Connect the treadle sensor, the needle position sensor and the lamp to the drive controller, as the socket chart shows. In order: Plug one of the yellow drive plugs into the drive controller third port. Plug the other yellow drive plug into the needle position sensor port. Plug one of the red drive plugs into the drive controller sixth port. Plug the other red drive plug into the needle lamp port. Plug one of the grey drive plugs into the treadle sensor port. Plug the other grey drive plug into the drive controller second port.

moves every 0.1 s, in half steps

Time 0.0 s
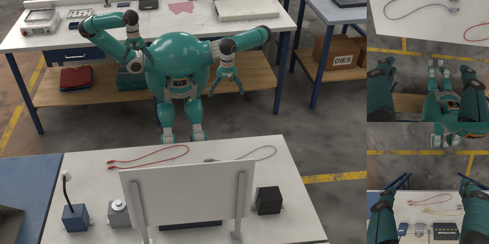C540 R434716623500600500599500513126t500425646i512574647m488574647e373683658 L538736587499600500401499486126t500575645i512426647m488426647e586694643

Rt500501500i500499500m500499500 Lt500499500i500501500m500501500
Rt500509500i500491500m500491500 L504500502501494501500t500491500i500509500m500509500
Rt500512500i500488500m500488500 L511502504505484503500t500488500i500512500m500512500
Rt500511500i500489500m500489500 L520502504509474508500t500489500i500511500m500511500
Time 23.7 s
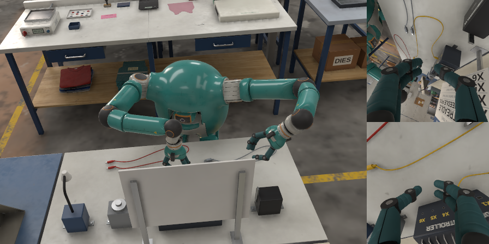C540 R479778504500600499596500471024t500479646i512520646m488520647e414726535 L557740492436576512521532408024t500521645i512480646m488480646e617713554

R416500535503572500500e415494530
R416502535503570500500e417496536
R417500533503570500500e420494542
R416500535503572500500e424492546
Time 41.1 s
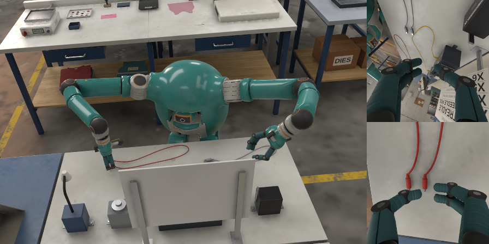C540 R402795532499600502536502407021t500480629i512518631m488518631e358727591 L557740492437576512522532408024t500521645i512480646m488480646e617713554

R508528506508500503500
R507530505508500503500
R504526502508502503500
R501520499
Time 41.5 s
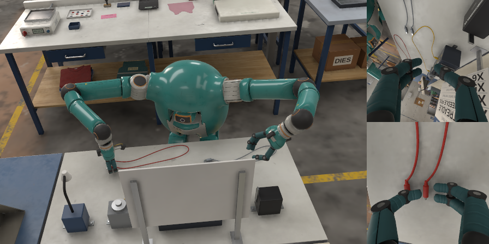C540 R403801532497600508535508407021t500480629i512518631m488518631e358730586 L557740492437576512522532408024t500521645i512480646m488480646e617713554

R505512493503500500500
R506506486
R507506483497500500500
R504506486493500498500
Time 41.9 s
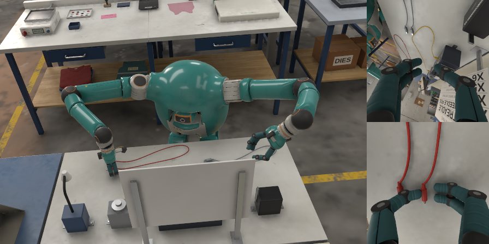C540 R404802530497600507535508407021t500480629i512518631m488518631e359732583 L557740492437576512522532408024t500521645i512480646m488480646e617713554

R502506496489500496500
R498506504488500495500
R498506504492500497500
hold
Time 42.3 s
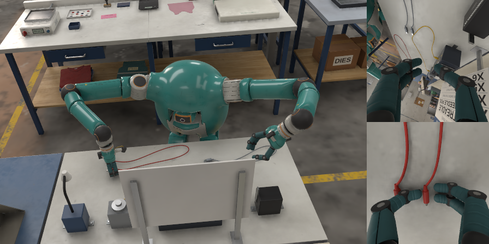C540 R404804530500600500536500407021t500480629i512518631m488518631e358731587 L557740492437576512522532408024t500521645i512480646m488480646e617713554

R500502500
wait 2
R497502500i500501500
R496502498
R496502498
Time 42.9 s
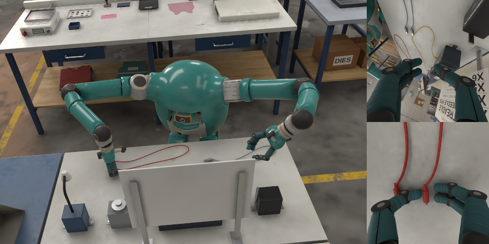C540 R404804530500600500536500407021t500481629i512519630m488518630e358731587 L557740492437576512522532408024t500521645i512480646m488480646e617713554

hold
hold
Rt500504500i500496500m500496500
Rt500505500i500495500m500495500
hold
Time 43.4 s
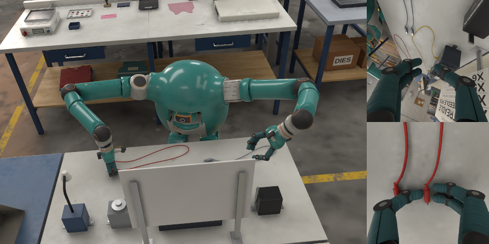C540 R403804530500600500536500407014t500484629i512515630m488515630e358731587 L557740492437576512522532408024t500521645i512480646m488480646e617713554

Rt500503500i500495500m500495500
Rt500503500i500495500m500496500
Rm500496500
Rt500498500i500495500m500501500
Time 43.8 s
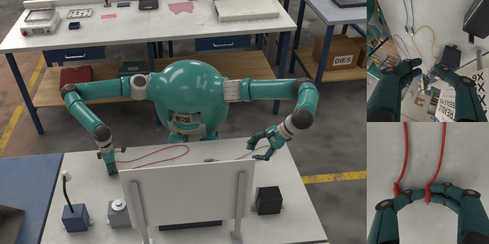C540 R403804530500600500536500407008t500486629i512511630m488511630e358731587 L557740492437576512522532408024t500521645i512480646m488480646e617713554

Rt500502499i500498499m500498499
Rt500508495i500494496m500493496
Rt500515491i500491494m500488494
R500500500t500512493i500491495m500490495
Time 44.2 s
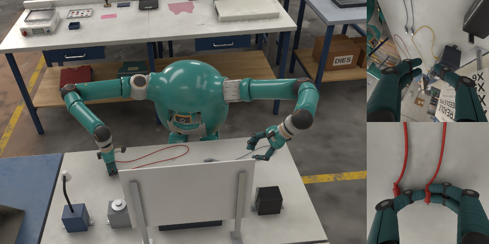C540 R403804530500600501536501407005t500488628i512509629m488510629e358731587 L557740492437576512522532408024t500521645i512480646m488480646e617713554

hold
hold
hold
Ri500490495m500490495
R500498500
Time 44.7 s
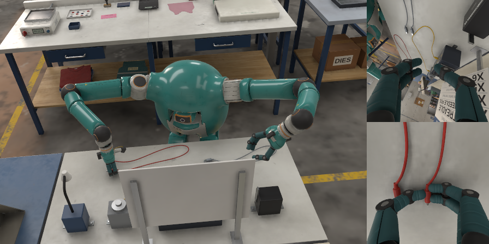C540 R403804530500600501536501407005t500488628i512509630m488510630e358731587 L557740492437576512522532408024t500521645i512480646m488480646e617713554

R500482500
R501460499500498500500e501482504
R517442493500490500500e506476492
R538432485500478500500
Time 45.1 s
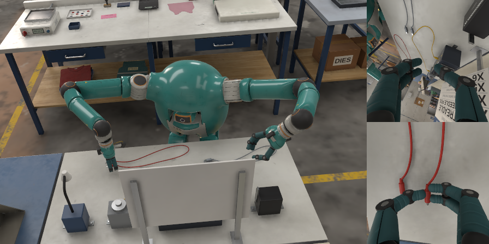C540 R406794529500600500541500409005t500488628i512509630m488510630e359728587 L557740492437576512522532408024t500521645i512480646m488480646e617713554

R564450473500460500500
R586478461500446500500
R598494456500442500500t500512492i500490494m500489494
R599498455500440500500
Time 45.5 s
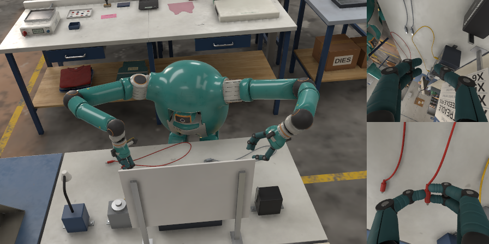C540 R422789521500600500569500427004t500488628i512509630m488510630e366730571 L557740492437576512522532408024t500521645i512480646m488480646e617713554

R600500456500440500500
R600500456500440500500t500512493e567510416
R598498456497440500500e573504425
R598500456497440500500e581506428
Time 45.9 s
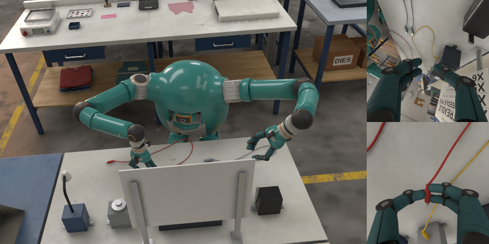C540 R446789510500600500596500471004t500488628i512509630m488510630e381732552 L557740492437576512522532408024t500521645i512480646m488480646e617713554

R596502452499442499500e586506434
R590506447499446499500t500513492i500489494m500488494
R569512442499460499500t500515491i500487493m500487493
R546520438500474500500t500516490i500487492m500486492
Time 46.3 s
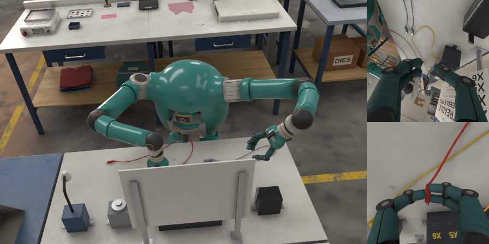C540 R464791499500600501600500506004t500489628i512509630m488510630e399734540 L557740492437576512522532408024t500521645i512480646m488480646e617713554

R522520446499488499500
R508516461i500486492m500485492
R503508479497500500500
R501504492
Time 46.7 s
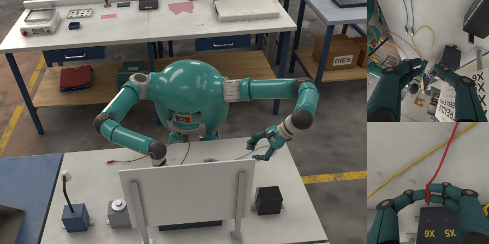C540 R466794491500600500600500510004t500489628i512509630m488510631e406737536 L557740492437576512522532408024t500521645i512480646m488480646e617713554

hold
hold
hold
hold
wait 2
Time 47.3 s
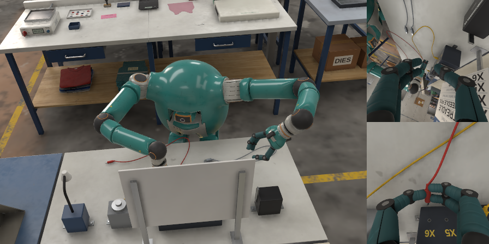C540 R466794491500600500600500510004t500489628i512509630m488510631e406737536 L557740492437576512522532408024t500521645i512480646m488480646e617713554

hold
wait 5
R500500497
R501500486501496499500
R503500473503492500500
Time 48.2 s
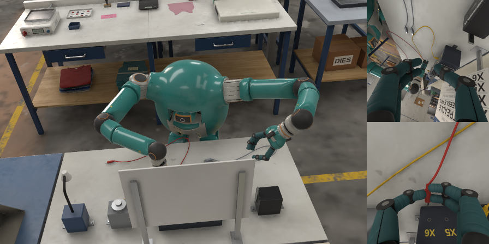C540 R466794490500600500599500511004t500489628i512509630m488510631e407737536 L557740492437576512522532408024t500521645i512480646m488480646e617713554

R503500468503490500500
R503500468503490500500
R502500469
R502500472
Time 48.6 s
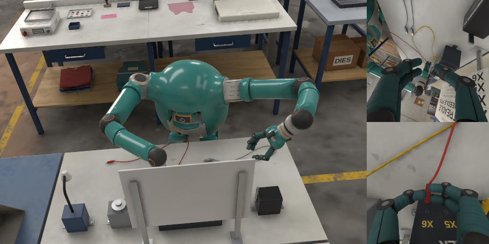C540 R467794483500600503599499517004t500489628i512509630m488510631e413737534 L557740492437576512522532408024t500521645i512480646m488480646e617713554

R501500477
R501498483
R502500487
R501500492
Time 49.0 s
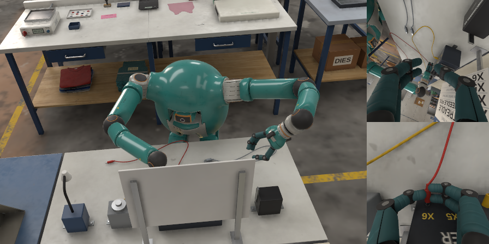C540 R467794479500600503599500517004t500489628i512509630m488510631e417738533 L557740492437576512522532408024t500521645i512480646m488480646e617713554

R500500494497500500500
hold
hold
R500500494
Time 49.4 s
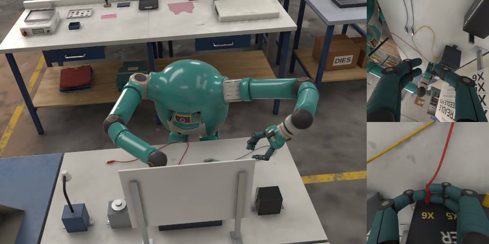C540 R467794479500600502599500517004t500489628i512509630m488510631e417738533 L557740492437576512522532408024t500521645i512480646m488480646e617713554

R501500486
R501498480
R501498483
hold
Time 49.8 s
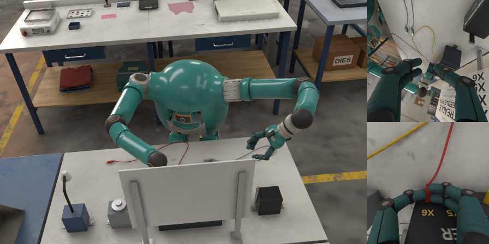C540 R467794477500600502599500517004t500489628i512509631m488510631e419738533 L557740492437576512522532408024t500521645i512480646m488480646e617713554

R501500489
R501500486
R500500484
R500500484
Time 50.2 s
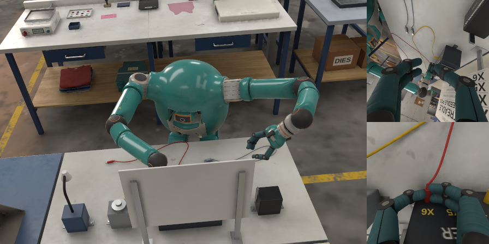C540 R467794477500600502598500517004t500489628i512509631m488510631e419738533 L557740493437576512522532408024t500521645i512480646m488480646e617713554

hold
R500500484
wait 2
R499500490
R499500496
R500500500
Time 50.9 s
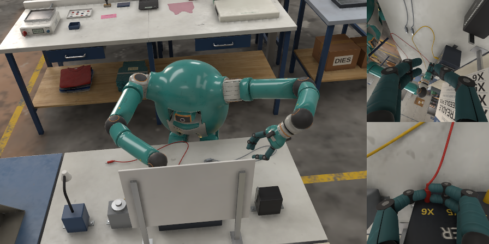C540 R467794477500600501599500517004t500489628i512509631m488510631e418738533 L557740492437576512522532408024t500521645i512480646m488480646e617713554

R499500501
hold
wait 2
Rt500511493i500491494m500490494
Rt500500499i500501498m500501498
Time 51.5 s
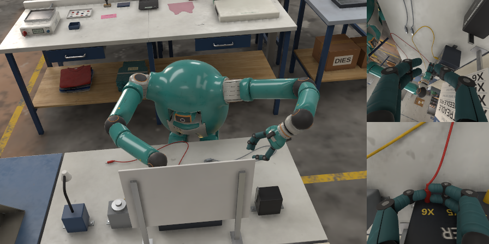C540 R467794477500600501599500517004t500489629i512509631m488510631e418738533 L557740492437576512522532408024t500521645i512480646m488480646e617713554

Rt500492502i500509500m500508500
Rt500491502i500510500m500508500
R501500501t500491502i500509501m500508500
R501500501t500496500i500504500m500504500
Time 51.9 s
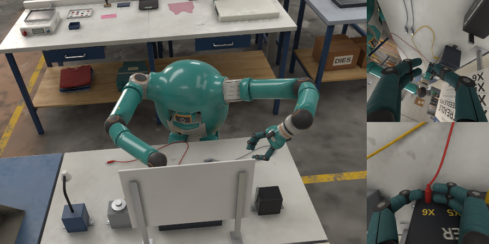C540 R467794477500600501599500517020t500481630i512518631m488518631e418738533 L557740492437576512522532408024t500521645i512480646m488480646e617713554

Rt500499499i500501500m500501500
R500498503t500501499
R499482508
R497462521i500499500
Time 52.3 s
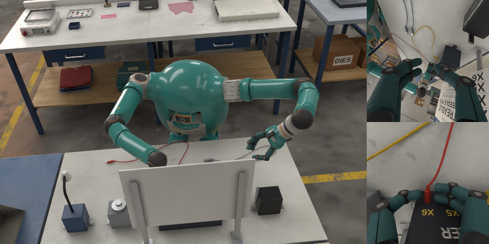C540 R467793478500600501599500517022t500480629i512519631m488519631e417737533 L557740492437576512522532408024t500521645i512480646m488480646e617713554

R496450546
R492448569503502500500
R472454583503512500500
R452466585500524500500e413480537
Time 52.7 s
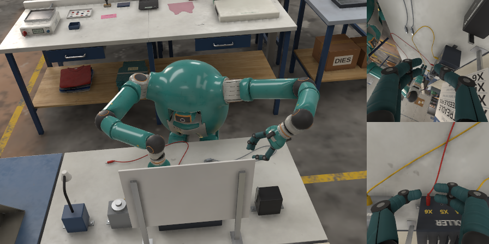C540 R466783489500600502599500515022t500480629i512519630m488519631e406732537 L557740492436576512521532408024t500521645i512480646m488480646e617713554

R430482578500538500500e409482546
R415494570503548500500
R408498562503552500500
R406506562503552500500
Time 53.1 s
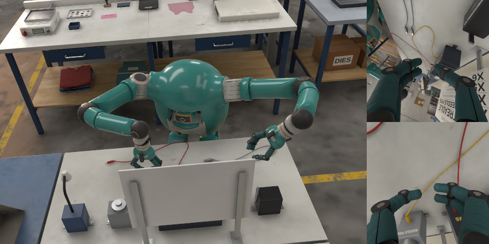C540 R447779507500600501598500480022t500480629i512518630m488519631e386730549 L557740492436576512521532408024t500521645i512480646m488480646e617712555

R408502562501552499500
R408502562501552499500
R410500561501552501500e434480591
R410500561501552501500
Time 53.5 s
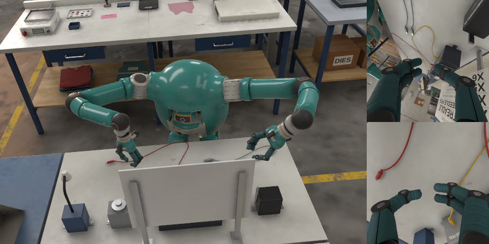C540 R427780521501600500583499444022t500480629i512518630m488519631e368728567 L557740492436576512521532408024t500521645i512480646m488480646e617713555

R409500560503552500500
R409502560501552499500
R411510560500550500500
R416518556501548501500
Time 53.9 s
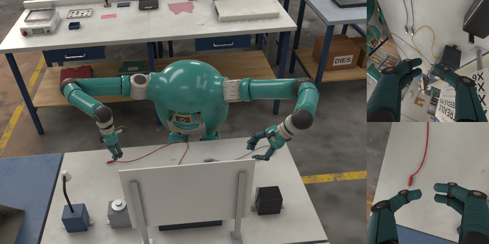C540 R407781534501600500555499416022t500480629i512518630m488519631e358724592 L557740492436576512522532408024t500521645i512480646m488480646e617713554

R436538543501536501500
R459556526500524500500
R482554510
R494540502
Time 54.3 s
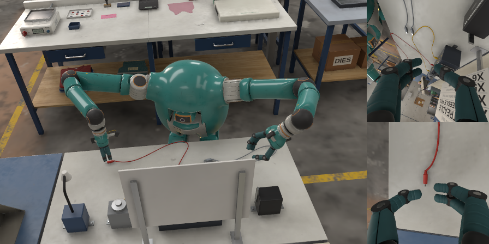C540 R397790541501600500537499407022t500480629i512518630m488519631e356723603 L557740492436576512522532408024t500521645i512480646m488480646e617713554

R500522500501500501500
R500510500
R500502500500500500500
hold
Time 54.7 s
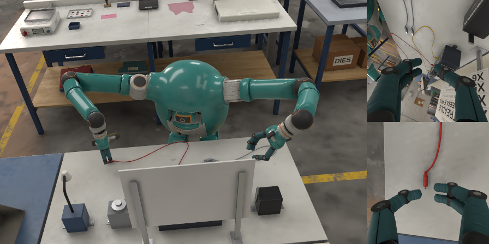C540 R397794541501600500537500407022t500480629i512518630m488519631e356724603 L557740492437576512522532408024t500521645i512480646m488480646e617713554

hold
R505508503
R509518508500502500500
R512528508
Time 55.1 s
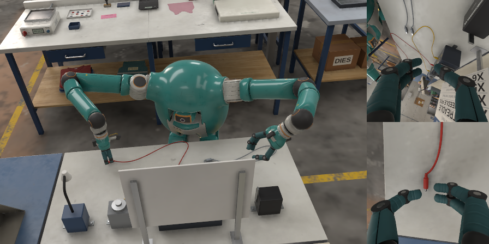C540 R398795541501600500536500407022t500480629i512518630m488519631e356724602 L557740492437576512522532408024t500521645i512480646m488480646e617713554

R512534508499502501500
R508532506
R504528504
R501520501
